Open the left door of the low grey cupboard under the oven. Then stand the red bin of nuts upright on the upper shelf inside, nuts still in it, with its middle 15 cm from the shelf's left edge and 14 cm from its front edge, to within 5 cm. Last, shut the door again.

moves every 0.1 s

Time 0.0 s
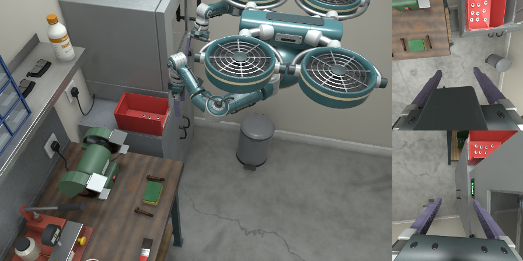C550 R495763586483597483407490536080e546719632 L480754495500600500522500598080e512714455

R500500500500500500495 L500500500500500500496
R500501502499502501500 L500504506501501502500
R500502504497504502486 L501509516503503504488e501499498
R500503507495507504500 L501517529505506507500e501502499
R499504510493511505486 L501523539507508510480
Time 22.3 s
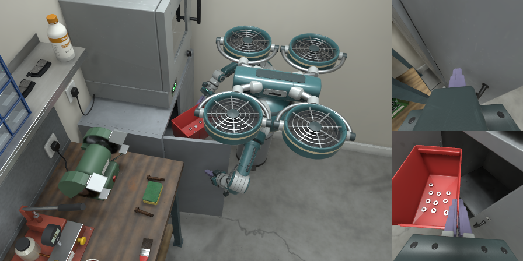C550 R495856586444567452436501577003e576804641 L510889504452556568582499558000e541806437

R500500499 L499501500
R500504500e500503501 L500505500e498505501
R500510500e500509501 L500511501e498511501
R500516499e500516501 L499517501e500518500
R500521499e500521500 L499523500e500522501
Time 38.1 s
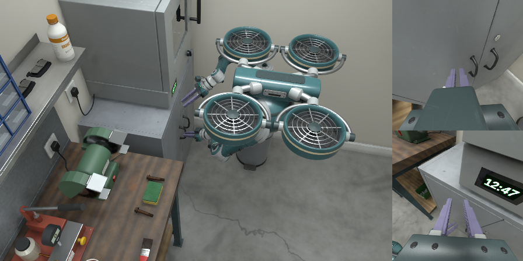C550 R479823567424561477471500596028e546790632 L482891570430554546554500584011e527833493

L526501494500500501540
L514501497500500501532
hold
L500500500
hold
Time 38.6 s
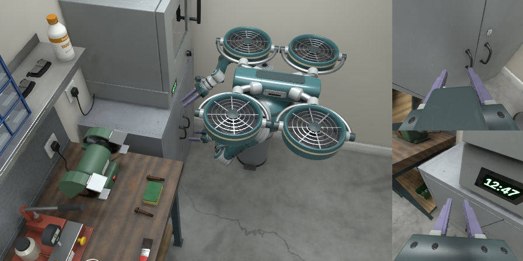C550 R479823567424561477471500596028e546790632 L490891568429554545554500584052e530835491

hold
hold
hold
hold
hold
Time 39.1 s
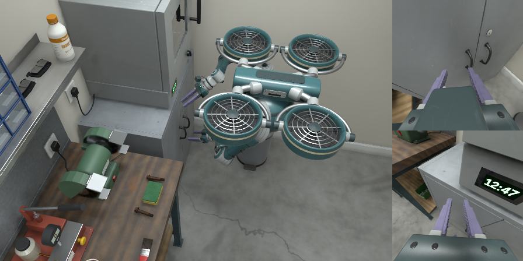C550 R479823567424561477471500596028e546790632 L489891568429554545554500584052e530835491

hold
hold
hold
hold
hold
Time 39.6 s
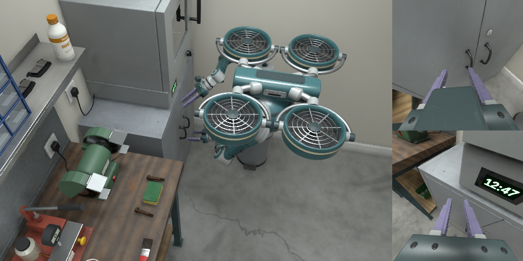C550 R479823567424561477471500596028e546790632 L489891568429554546554500584052e530835491

done
